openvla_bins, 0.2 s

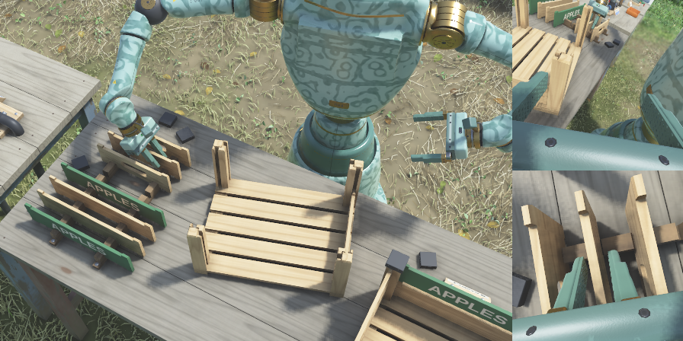R -283 -32 1845, 47 68 57, -48 73 -48, 26. L 409 -83 1610, -93 3 38, 16 -87 47, 110. Base. Camera 1553, -2 -57 -82

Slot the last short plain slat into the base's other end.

128 128 128 128 128 128 0 128 128 128 128 128 128 255 128 128 128
